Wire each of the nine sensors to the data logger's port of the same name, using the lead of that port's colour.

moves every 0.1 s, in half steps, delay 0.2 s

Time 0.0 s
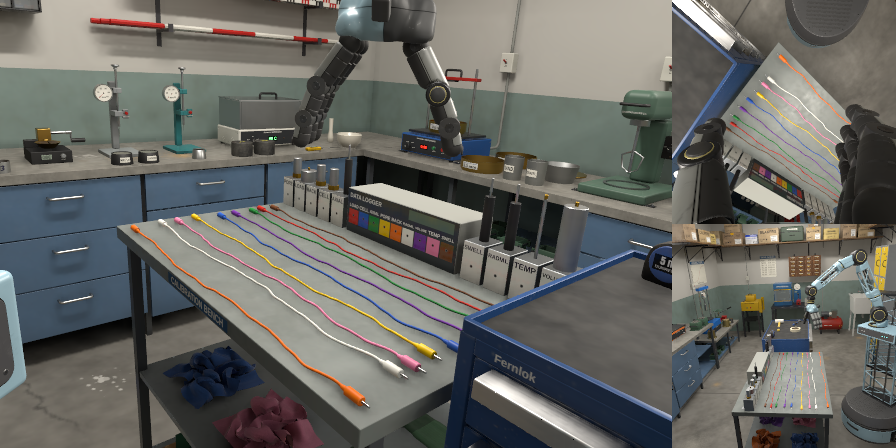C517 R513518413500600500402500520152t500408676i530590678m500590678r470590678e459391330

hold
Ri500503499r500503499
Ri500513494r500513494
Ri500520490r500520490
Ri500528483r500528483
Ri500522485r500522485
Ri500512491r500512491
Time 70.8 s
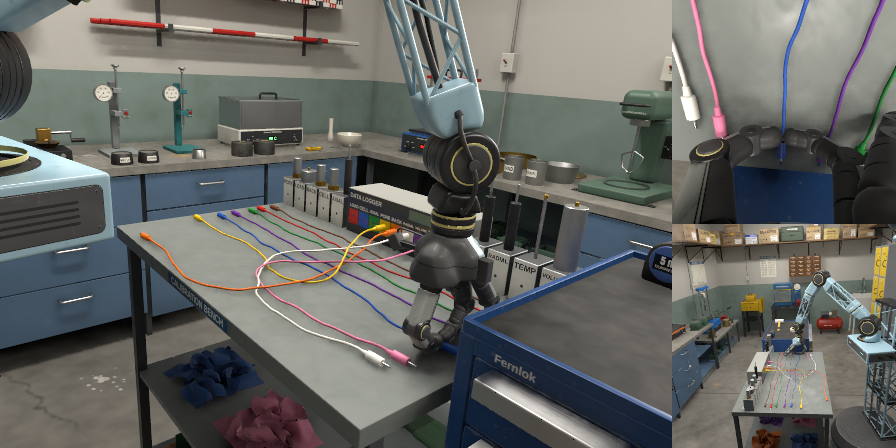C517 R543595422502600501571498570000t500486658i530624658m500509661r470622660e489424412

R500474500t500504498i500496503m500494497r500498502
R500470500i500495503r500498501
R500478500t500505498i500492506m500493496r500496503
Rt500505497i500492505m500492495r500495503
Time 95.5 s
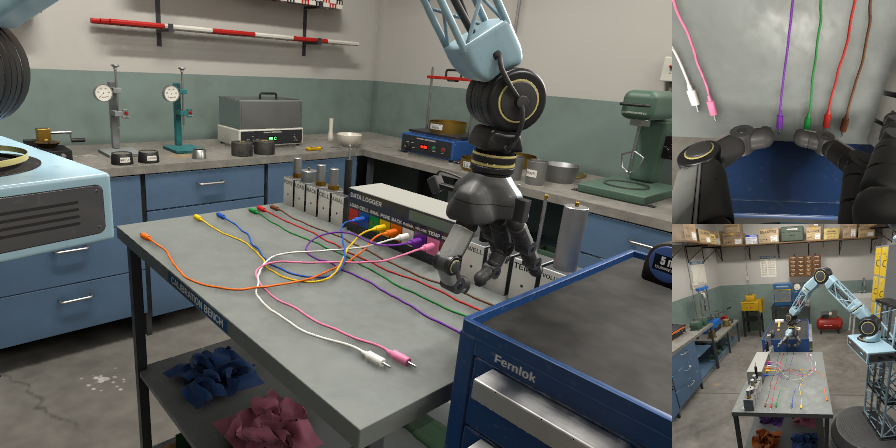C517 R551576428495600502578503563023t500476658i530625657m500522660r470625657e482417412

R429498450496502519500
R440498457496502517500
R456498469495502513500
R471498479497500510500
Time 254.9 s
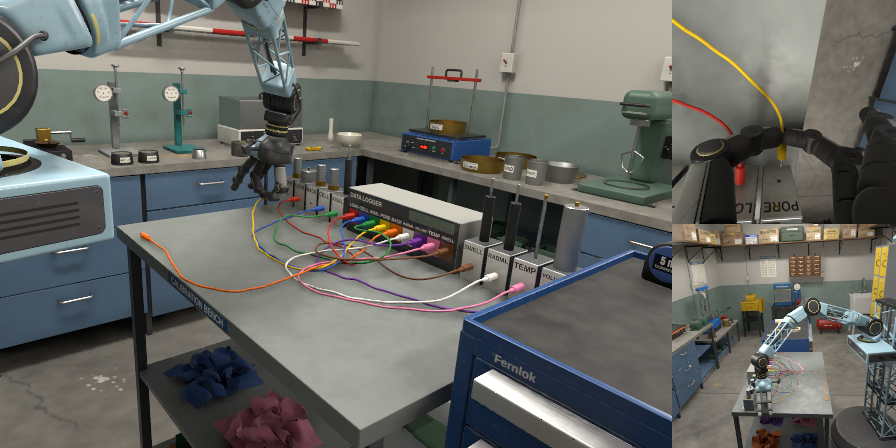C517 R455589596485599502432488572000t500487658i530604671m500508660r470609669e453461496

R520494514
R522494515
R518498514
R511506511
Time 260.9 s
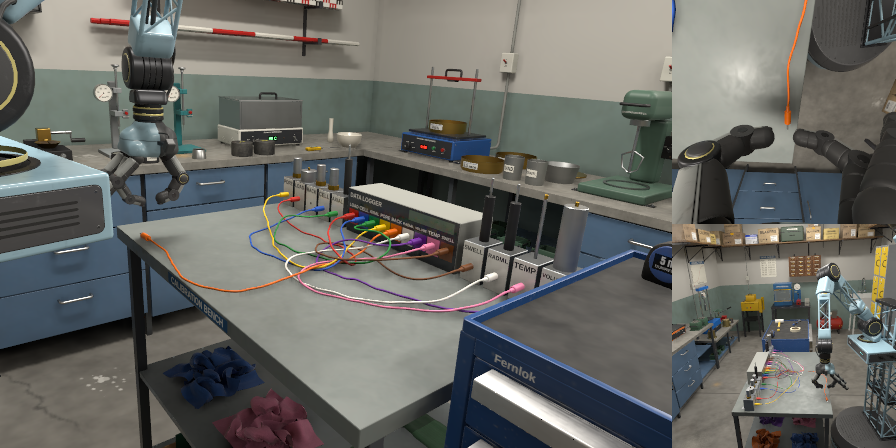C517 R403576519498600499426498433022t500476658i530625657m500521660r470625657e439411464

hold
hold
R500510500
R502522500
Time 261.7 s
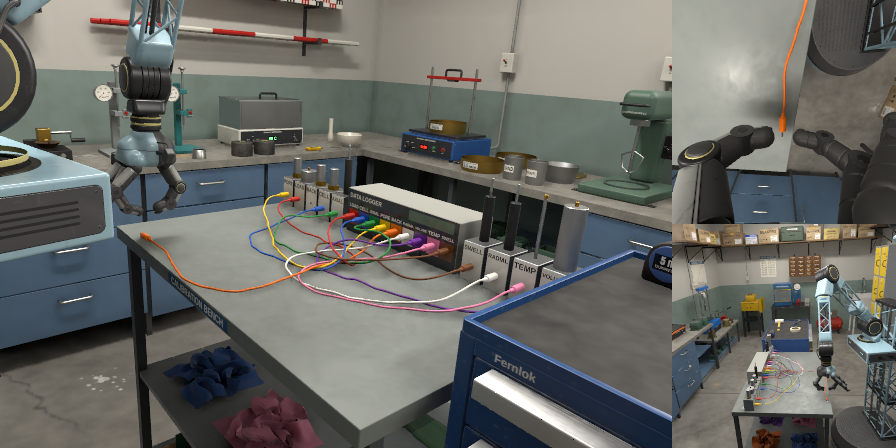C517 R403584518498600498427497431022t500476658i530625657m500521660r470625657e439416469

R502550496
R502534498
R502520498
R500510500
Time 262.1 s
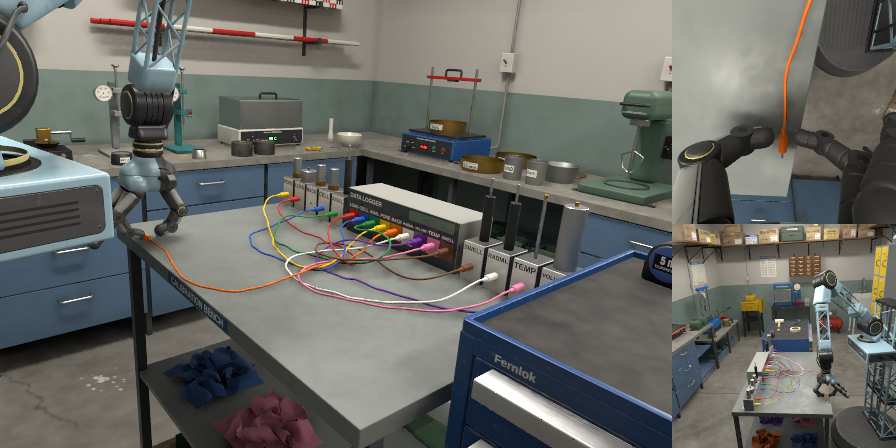C517 R403595517498600498427497432022t500476658i530625657m500521660r470625657e437422477

hold
hold
R500502498
R500504498
R500500500
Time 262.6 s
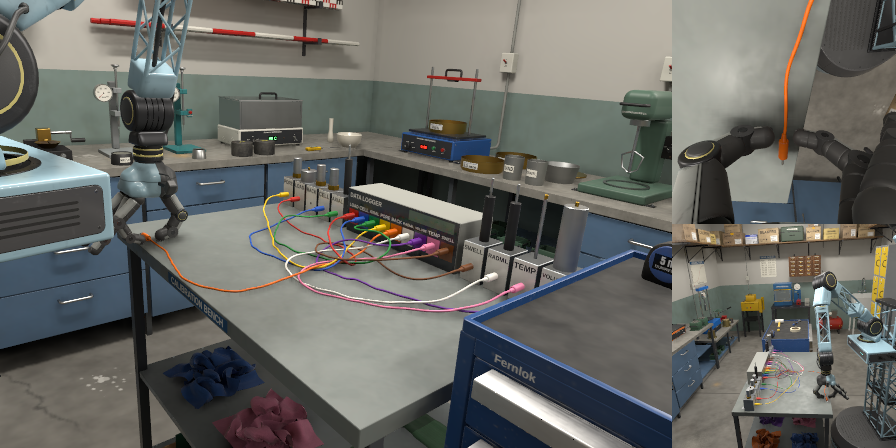C517 R403596517498600498427497431022t500476657i530625657m500521660r470625657e436423478

hold
Rt500499501
hold
hold
hold
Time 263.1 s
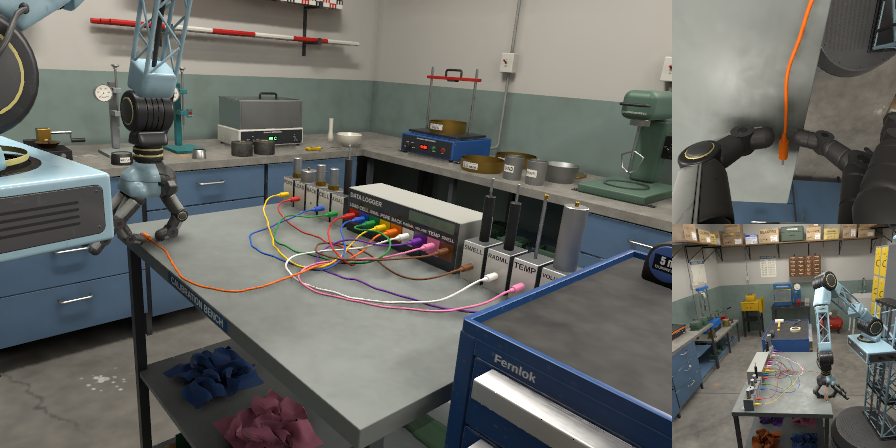C517 R403596517498600498427497431022t500476658i530625657m500521660r470625657e436423478

Rt500500501
R500498500t500504500m500496500
R500496500500498500500t500505500m500495500
Rm500495500
Rt500504500m500495500
Rt500503500m500495500
Rt500503500m500495500
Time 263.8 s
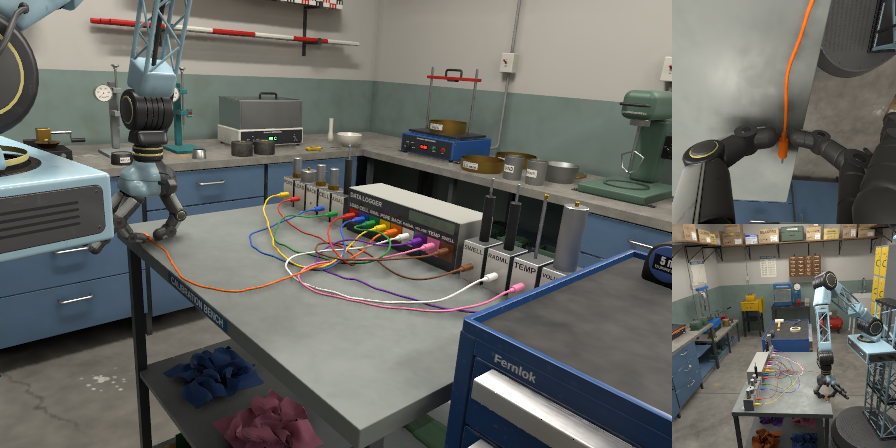C517 R403596517498600498428497431012t500481658i530625657m500516660r470625657e436423478

Rt500504500m500495500
Rt500504500m500495500
Rt500504500m500495500
Rt500504500
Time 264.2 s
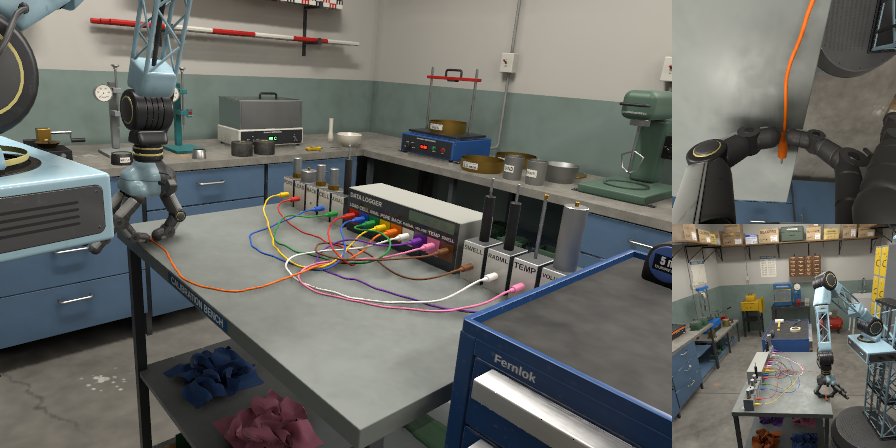C517 R403596517498600498428497431003t500484658i530625657m500510660r470625657e436423478

Rt500500499m500499499
R500498500t500503498i500497503m500495497r500497502
R500492500i500493506m500494497r500494505
R500484498m500494497r500493506
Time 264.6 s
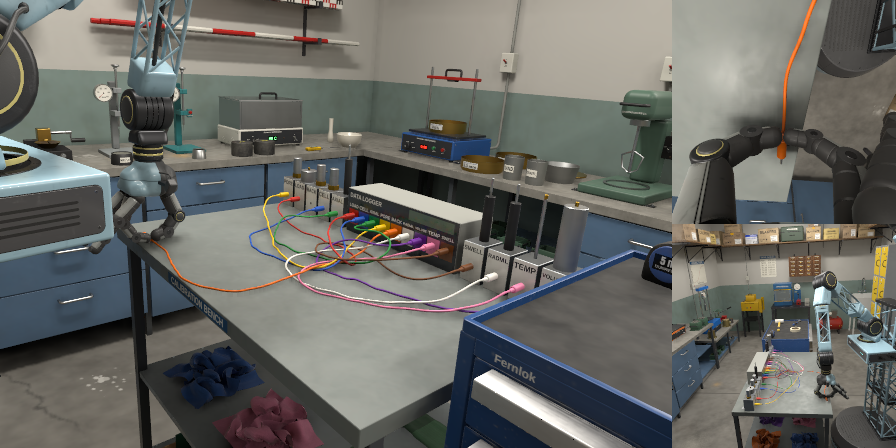C517 R403595517498600498428497431000t500486658i530624657m500509660r470624658e436423478

R502474498t500504498i500494505m500494497r500492506
R500468500i500492506m500493497r500492506
R500478502i500492506m500493496r500492506
R500492500t500505497i500492506m500492495r500492505
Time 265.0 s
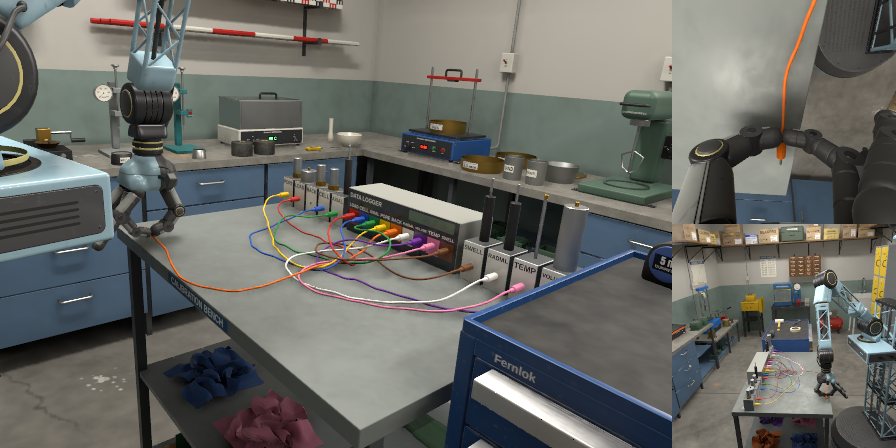C517 R403591517498600498428498431000t500486658i530616664m500508660r470615665e437420474

R500500500i500492505r500492505
Rr500492505
R500498500m500493496r500492505
R502490502498504500500t500504498i500495502m500494497r500492504
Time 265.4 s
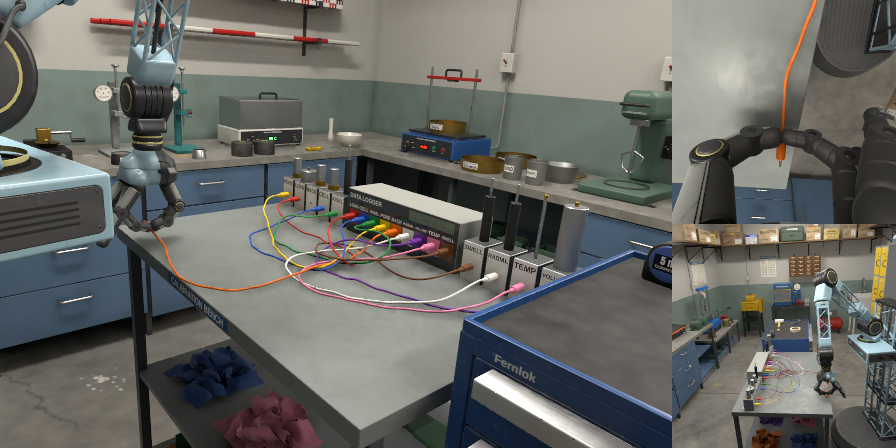C517 R403590517498600498428497431000t500486658i530606671m500507660r470605671e438419473

R507480505496508502500t500503498i500495502m500495497r500496502
R518468516497516504500
R531462526495526507500t500503499m500496498r500502499
R549462540495538507500i500502499r500504498
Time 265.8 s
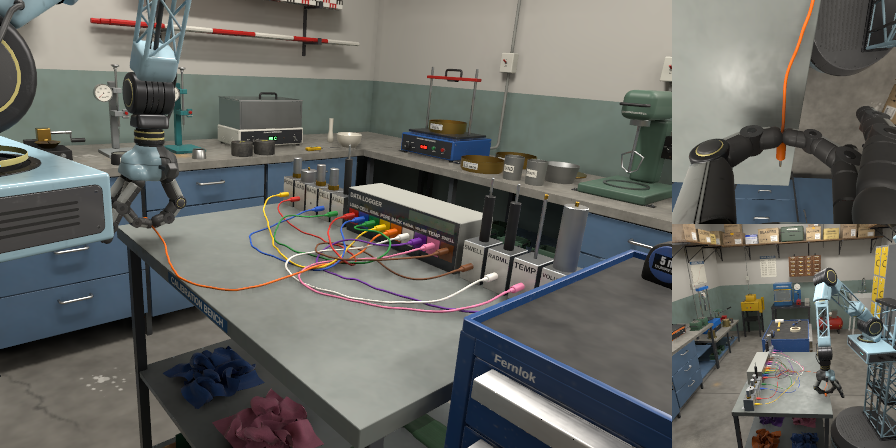C517 R405586519497600497424495435000t500486658i530600673m500507660r470599675e441418470

R565470553497548506500t500502499i500504498r500505497
R576480563497554504500i500505497r500505497
R581490569496558502500i500505497r500505497
R583496572498560502500i500504498r500504497
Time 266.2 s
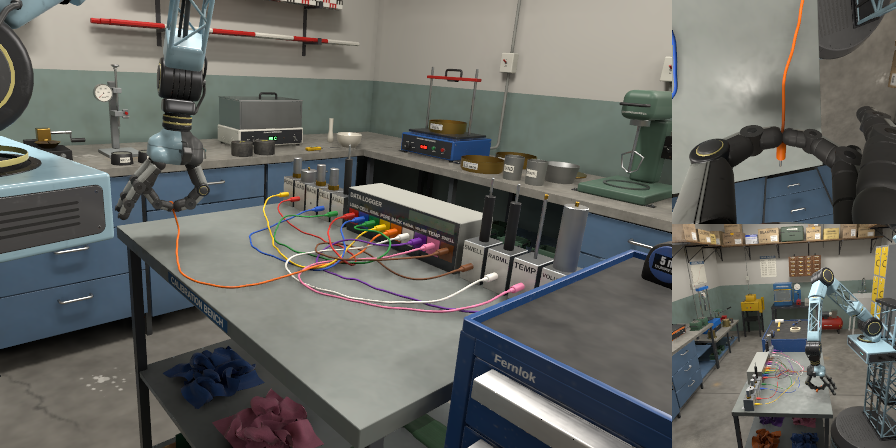C517 R418579529491599496407490464000t500486658i530603672m500508660r470603672e451420466

R585500572498562500500i500504498r500504498
R587500570498562500500
R585502570500560502500i500502499m500497498r500502499
R585504572500560502500r500501499
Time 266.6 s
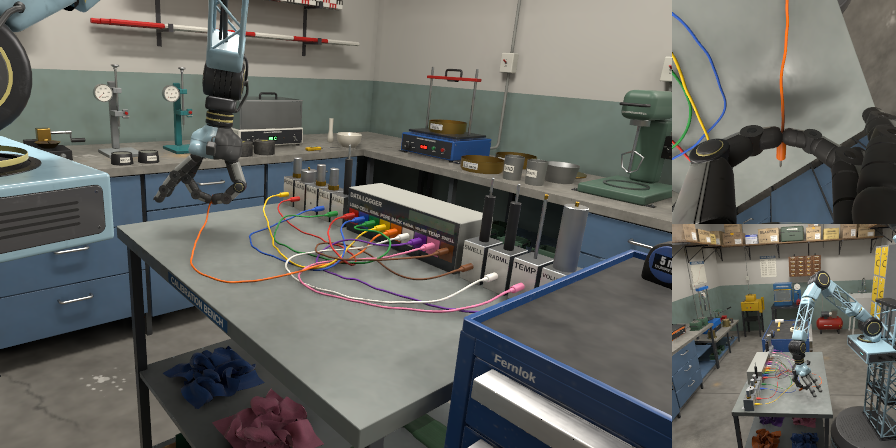C517 R435579544488599498401488508000t500486658i530608669m500508660r470609669e456425468

R585508570500560502500i500501499
R583512570500558502500
R581518569500554502500
R576524561502546504500
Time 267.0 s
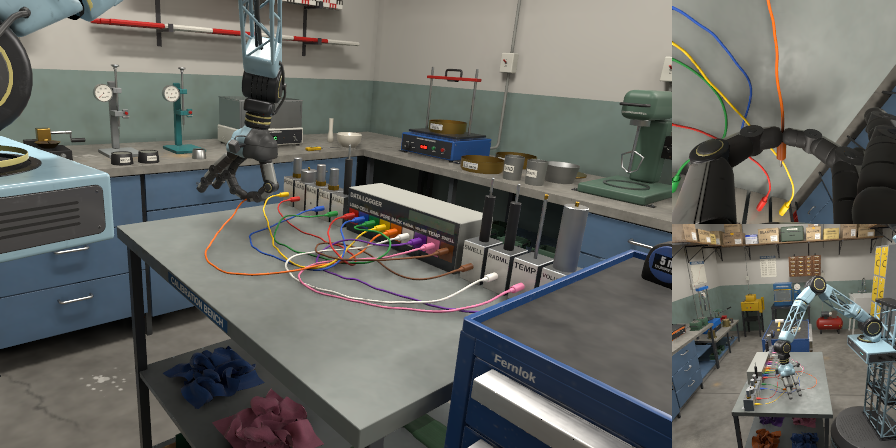C517 R453580559486599503414486550000t500486658i530609668m500508660r470609668e460433472

R569528556503534506500
R558528543503520508500
R545526535503508508500
R529520523503502506500
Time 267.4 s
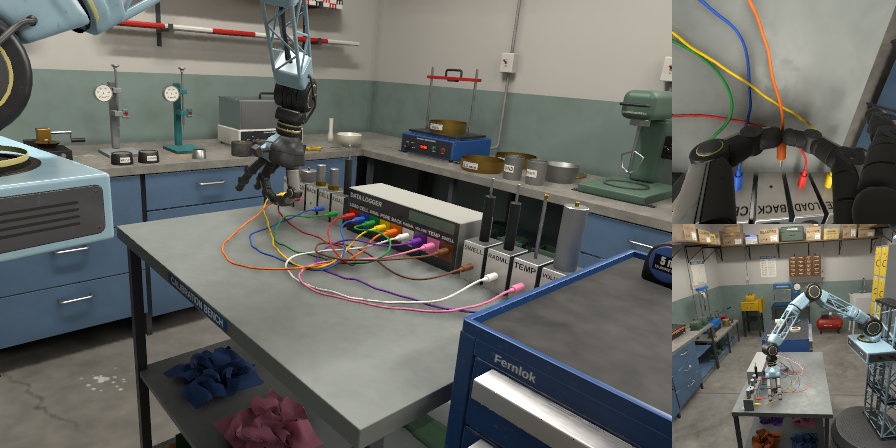C517 R468585571482598507431483570000t500486658i530610668m500508660r470610668e466445477

R518512514502500504500
hold
hold
hold
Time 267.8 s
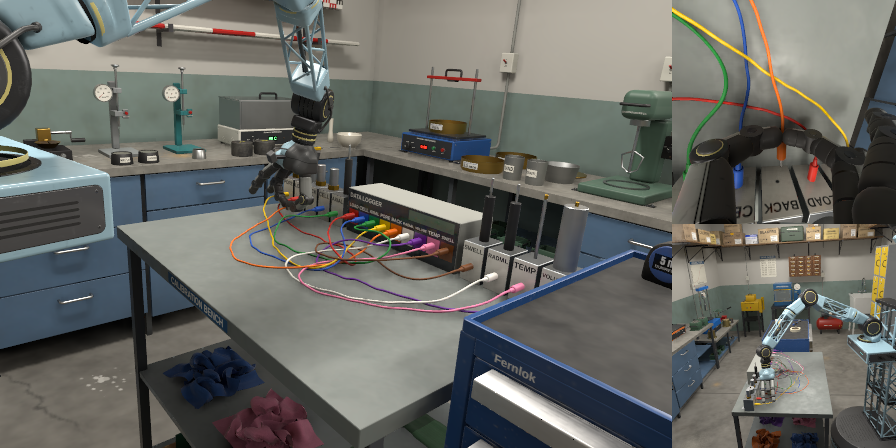C517 R472588575479597508432479570000t500486658i530610668m500508660r470610668e470451478

R500500500
R502500502
R509498507
R517496510
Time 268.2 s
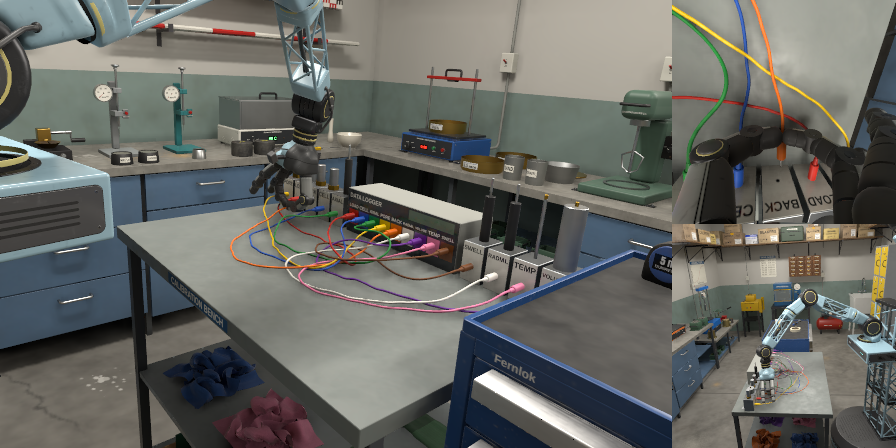C517 R472588575479597509432479570000t500486658i530610668m500508660r470610668e470451478

R522496513
R522498513
R514502512
R507506509
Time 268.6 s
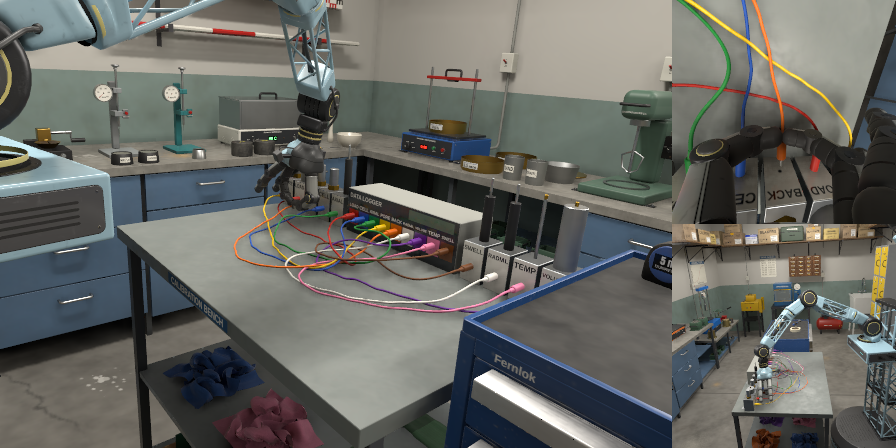C517 R476588578479597509432479570000t500486658i530610668m500508660r470610668e471454479

R505508507
R505508505
R507506505
R507504505502500498500
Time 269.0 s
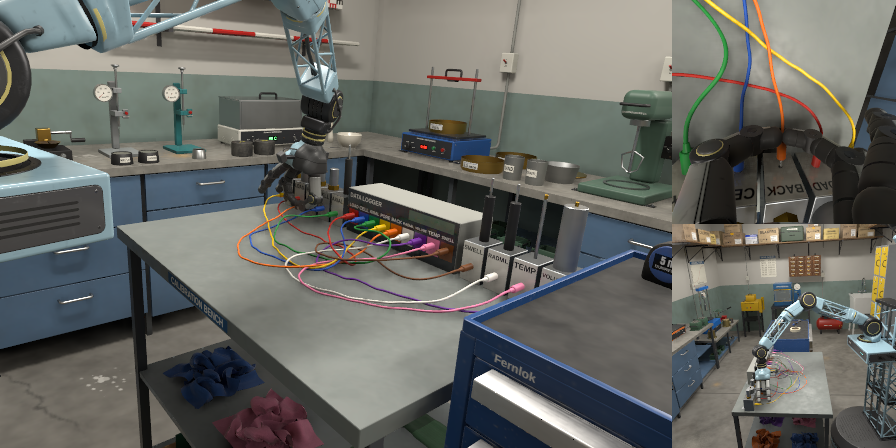C517 R478589579479597508432480570000t500486658i530610668m500508660r470610668e471456480

R504500503509500491500
R502498504516500482500
R500494504521498477500
R499492506521498477500
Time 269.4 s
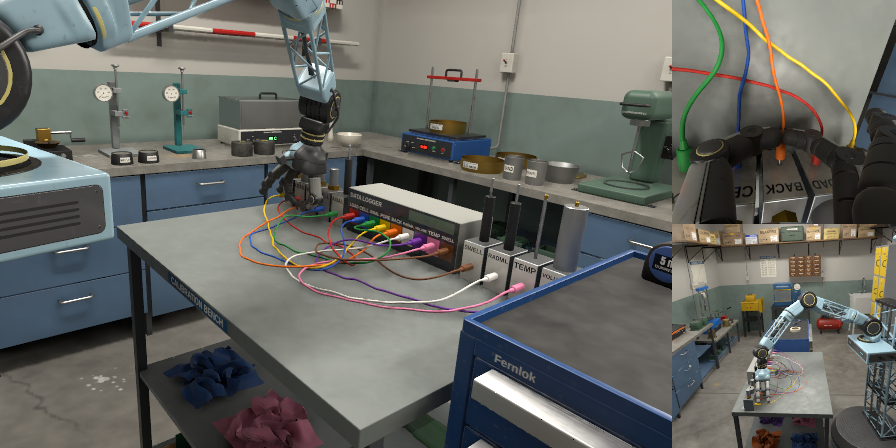C517 R478589580486598514431480570000t500486658i530610668m500508660r470610668e469452480

R498492504514500486500
R500496502
hold
hold
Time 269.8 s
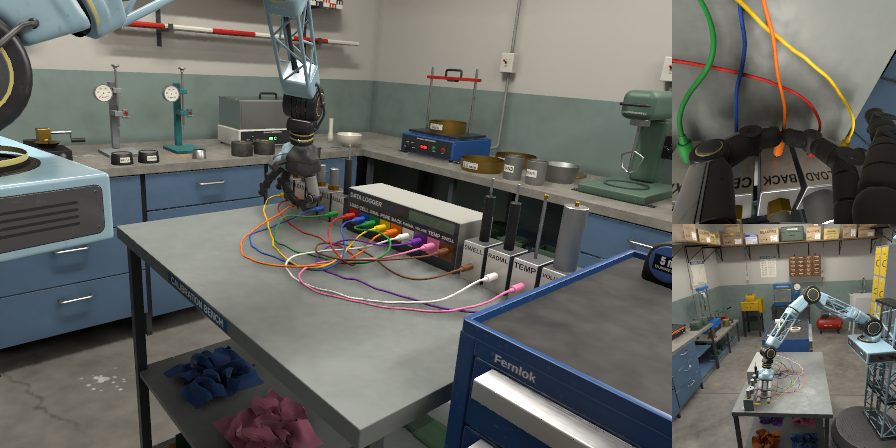C517 R478588581496597524429481568000t500485659i530610668m500508660r470610668e464445479

hold
R504498503
R507498505
R509498509
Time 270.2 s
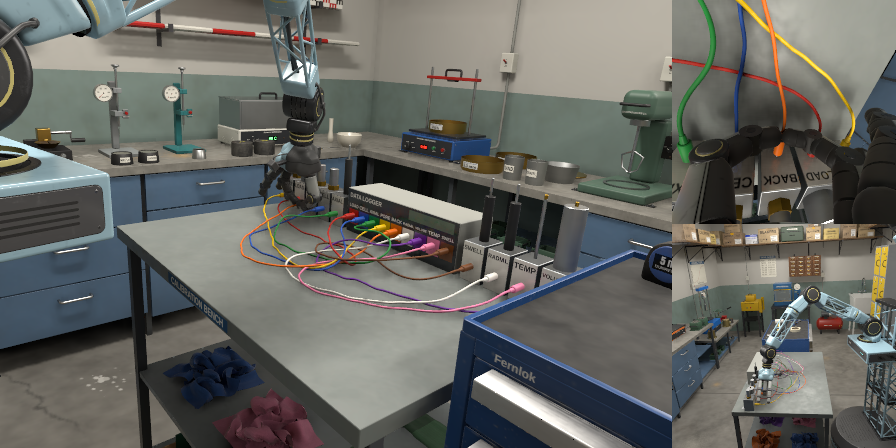C517 R479588581496597524429481568000t500485659i530610668m500508660r470610668e464445479

R509498509
R511498511
R511498511
R511498511
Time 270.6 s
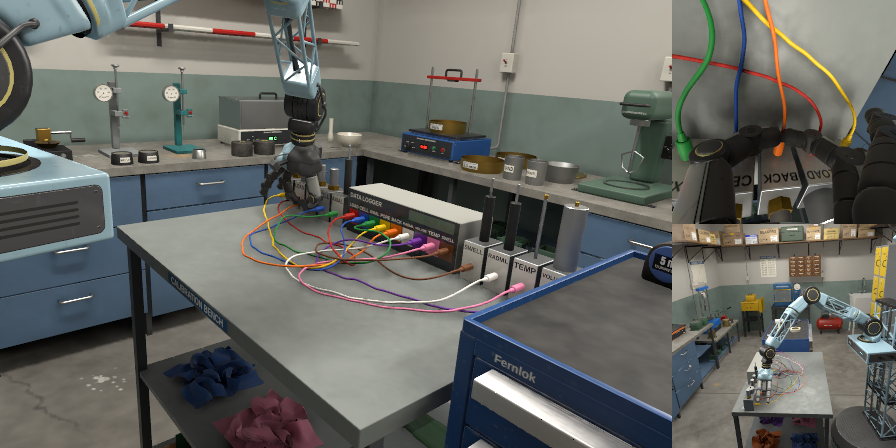C517 R480588582496597523429481568000t500485659i530610668m500508660r470610668e465446479

R514496512
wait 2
R509498509t500501500i500502499m500500501r500502499
R505498505t500489510i500508495m500514510r500507495
R498498498t500473516i500512491m500532517r500512491
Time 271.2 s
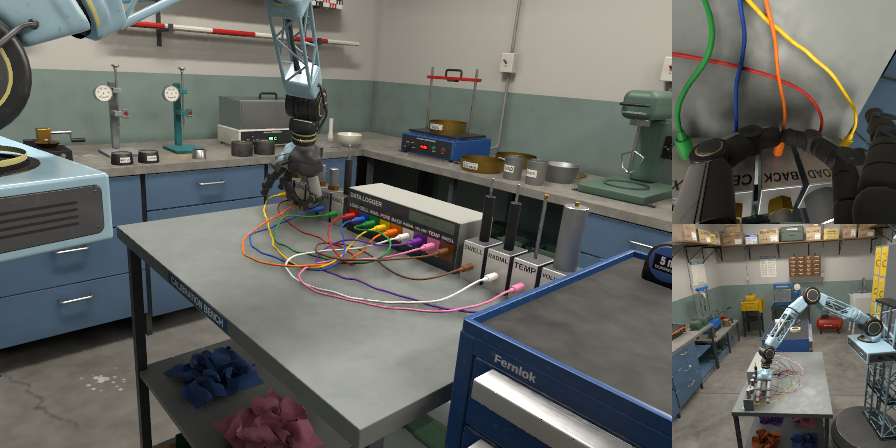C517 R480588582496597523429481568000t500485659i530610668m500508660r470610668e465447480

R491498493500498500500t500468516i500512490m500534514r500513490
R488502483t500468510i500508493m500526508r500509493
R490502481t500471504m500513503
R491498477t500473501m500512502
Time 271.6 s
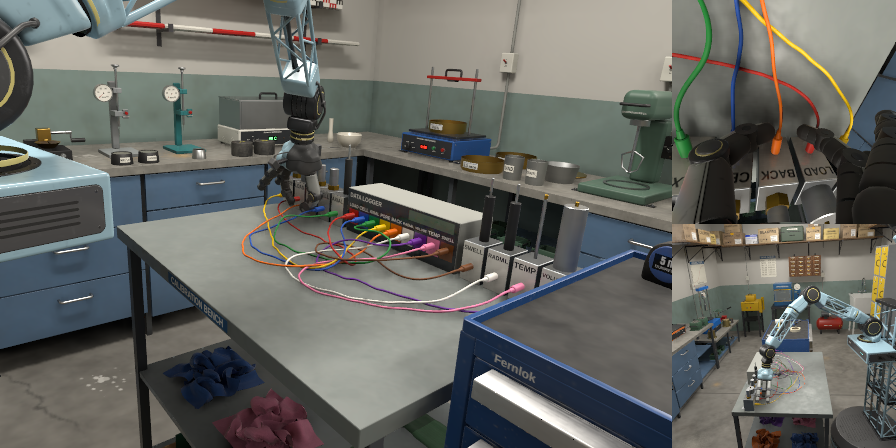C517 R478587582497597524428481567044t500470672i530622659m500537676r470623658e463444479

R491490477t500476498m500512502
R489478477t500483496m500511501
R484466472t500488498
R483454456498502500500t500491499
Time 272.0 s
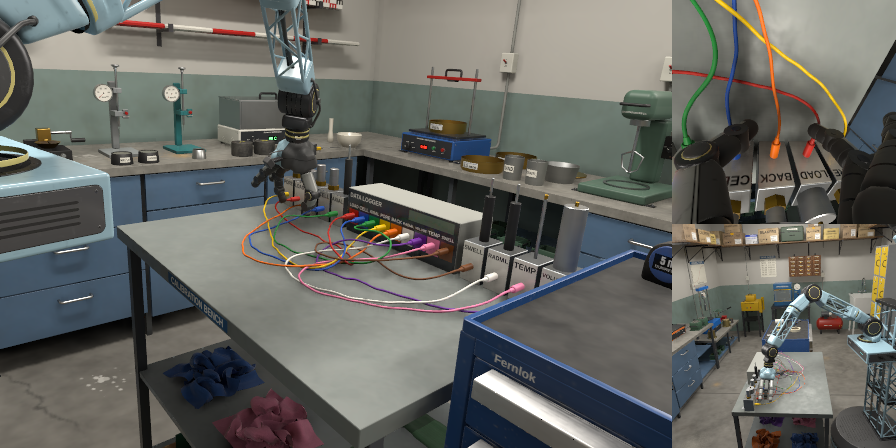C517 R476585579497597524428481567074t500449675i530624657m500547678r470625657e462440477

R485450439496504498500t500495500m500497500
R488452421494504497500t500500501m500495500
R489454409492504497500t500508502
R490454402492506497500t500510502
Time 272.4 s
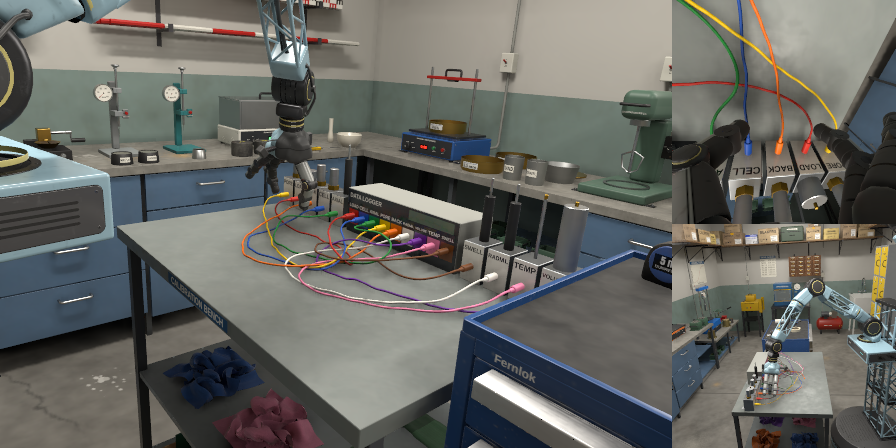C517 R472576569498597523429482568087t500440673i530624657m500550678r470625657e458428469

R490452400491506495500t500509502
R490454400489506495500
R490454400490506497500
R492454400490506497500
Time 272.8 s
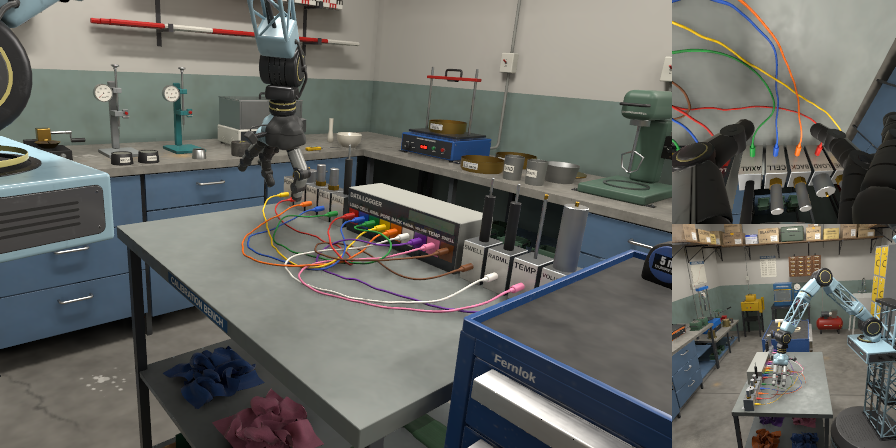C517 R470567549502598518431488572074t500449676i530624657m500547678r470625657e450413457

R492454398492506497500
R490454399492504497500
R490454400490504497500
R493458408490506497500
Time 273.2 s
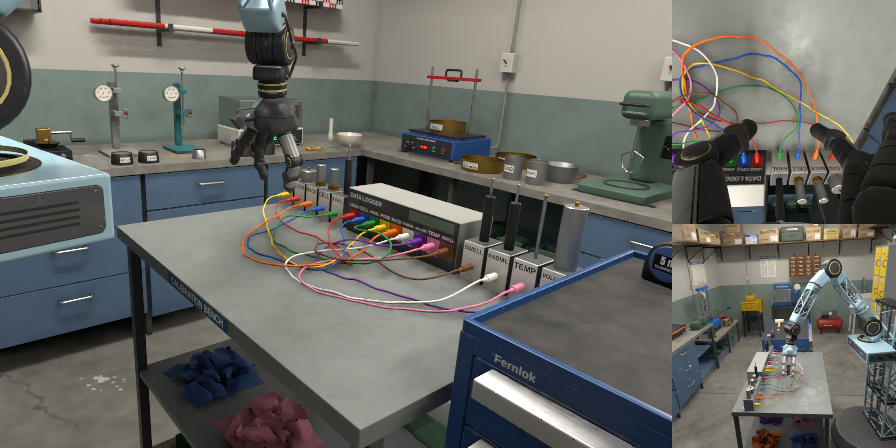C517 R468557528505599513434493575073t500451676i530624657m500547678r470625657e442401443

R492464420492506497500
R495474442494504499500
R497482462
R500492482496500500500
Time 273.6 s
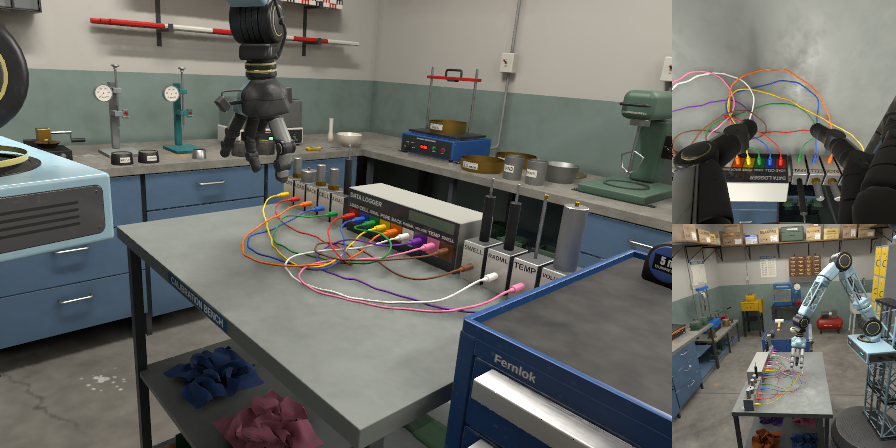C517 R467549510508599508437499577072t500451676i530624657m500547678r470625657e433393432

hold
hold
hold
hold
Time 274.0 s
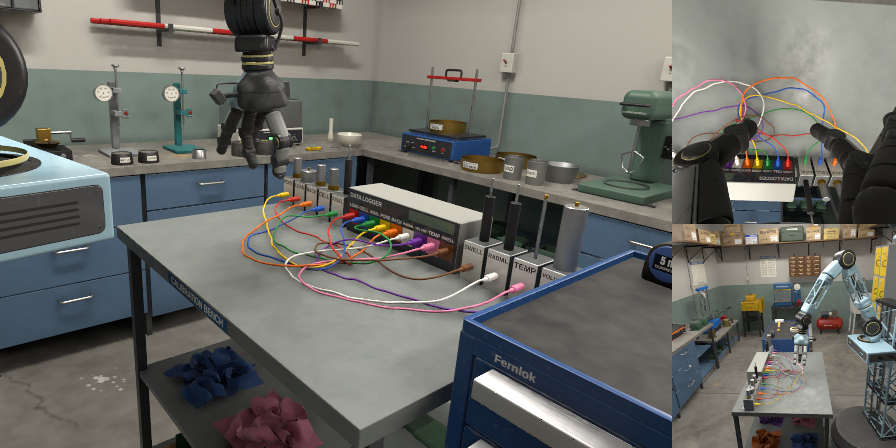C517 R467547506508599507437500578072t500451676i530624657m500547678r470625657e432392431

hold
hold
hold
hold
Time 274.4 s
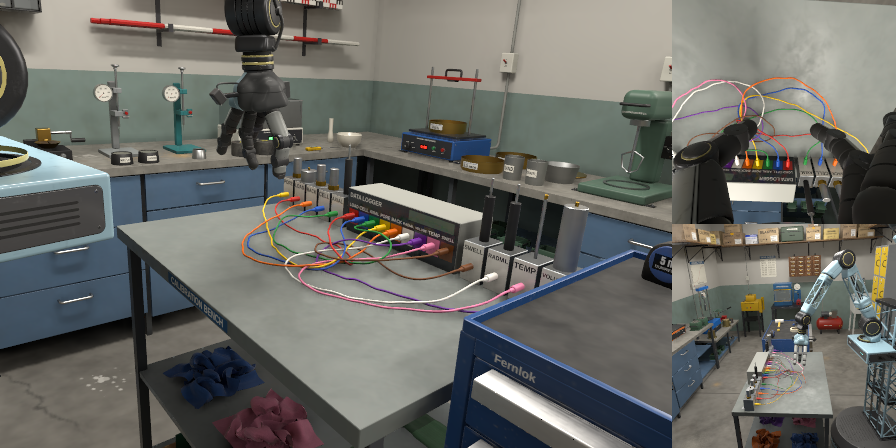C517 R467547506508599506437500578072t500451676i530624657m500547678r470625657e432392431

hold
hold
hold
hold
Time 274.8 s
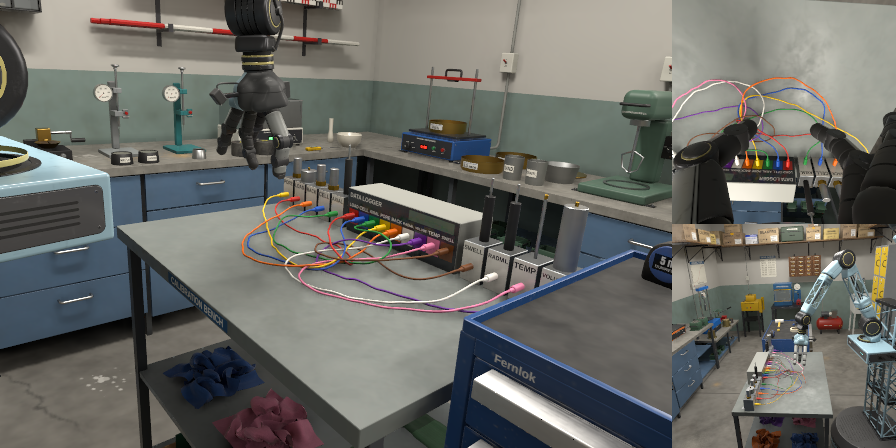C517 R467547506508599506437500578072t500451676i530624657m500547678r470625657e432392431

done
